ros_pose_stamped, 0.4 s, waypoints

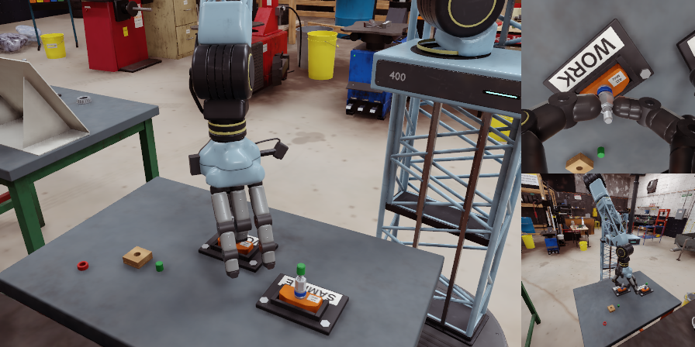R 609 -122 899, 4 5 -100, 49 87 7, 9, tips 0 -19 157, 30 95 176, 0 14 159, -30 99 175. Camera 1070 360 1353, -66 -60 -46, -66 75 -2
pose: {position: {x: 0.6089, y: -0.1220, z: 0.8985}, orientation: {x: 0.256, y: 0.966, z: 0.031, w: 0.012}}
gripper: {position: 0.0088}
thumb: {thumb_x: 0.0000, thumb_y: -0.0185, thumb_z: 0.1570}
index: {index_x: 0.0303, index_y: 0.0947, index_z: 0.1761}
middle: {middle_x: 0.0000, middle_y: 0.0135, middle_z: 0.1595}
ring: {ring_x: -0.0303, ring_y: 0.0995, ring_z: 0.1748}

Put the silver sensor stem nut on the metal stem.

pose: {position: {x: 0.6104, y: -0.1236, z: 0.8973}, orientation: {x: 0.582, y: 0.813, z: 0.027, w: 0.026}}
gripper: {position: 0.0000}
thumb: {thumb_x: 0.0000, thumb_y: -0.0146, thumb_z: 0.1560}
index: {index_x: 0.0303, index_y: 0.0943, index_z: 0.1762}
middle: {middle_x: 0.0000, middle_y: 0.0064, middle_z: 0.1560}
ring: {ring_x: -0.0303, ring_y: 0.0993, ring_z: 0.1750}
